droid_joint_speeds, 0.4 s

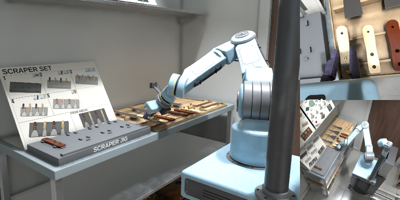R joints 65 66 73 137 59 -64 114, 535 -72 52, 71 1 -70, 0 -100 -1, 23. Torso joints 523. Base. Camera -248 843 363, 64 -74 -20, -76 -65 0

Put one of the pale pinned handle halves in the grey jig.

[-0.50, -0.24, 0.09, -0.06, 0.36, -0.23, 0.38, 1.00, -0.004, 0.000, 0.000, 0.000]
